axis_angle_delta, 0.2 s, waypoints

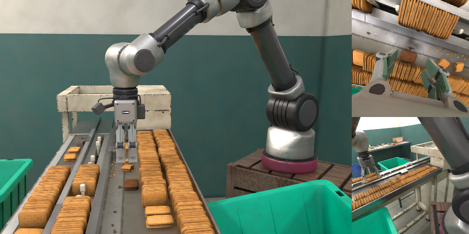R 769 -335 94, -1 0 -100, -71 -71 1, 70. Camera 1402 318 366, -78 -60 -19, -61 79 0

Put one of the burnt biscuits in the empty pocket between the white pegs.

position: 0.2 -0.2 -0.6; rotation: -0.67 -0.72 0.21 0.3
